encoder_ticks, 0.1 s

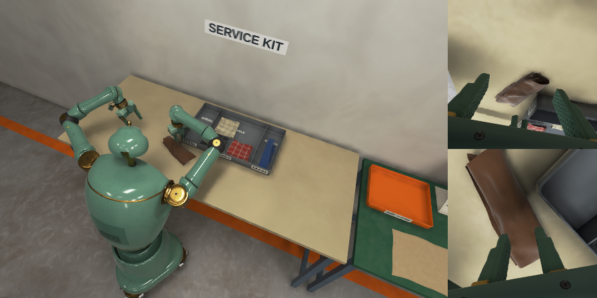R joints 125 19 -87 94 147 -119 -119, 518 -43 106, 0 0 -100, 83 -56 0, 33. L joints 120 62 -73 110 158 -110 0, 482 219 161, -1 -47 -88, 100 -2 0, 84. Torso joints 150. Base. Camera -352 -580 1287, 60 17 -78, 36 -93 7
3470,2263,1055,3121,3719,693,699,33,3408,2757,1218,3303,3842,792,2050,84,150,0,0,2048

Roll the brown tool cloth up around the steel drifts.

3469,2261,1043,3073,3704,691,713,20,3408,2758,1219,3304,3843,792,2050,84,150,0,0,2048
